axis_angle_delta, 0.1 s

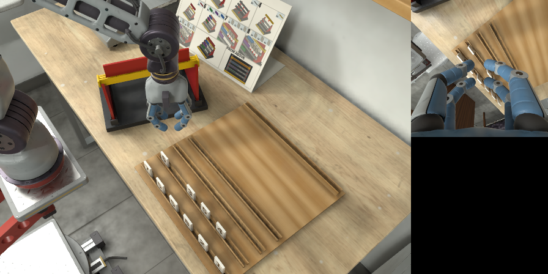R 605 -245 213, -1 -1 -100, 82 -58 0, 15, tips 19 -16 146, 18 16 147, -18 16 147, -18 -16 146. Base. Camera 332 -745 900, 36 47 -80, 79 -61 0

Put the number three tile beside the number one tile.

position: -0.7 -3.5 -3.0; rotation: 0.00 0.00 1.00 9.5; gripper: 1.6; thumb: 0.0 0.1 0.1; index: 0.0 0.0 0.0; middle: 0.0 0.0 0.0; ring: 0.0 0.1 0.0
base: 0.0 0.0 0.0
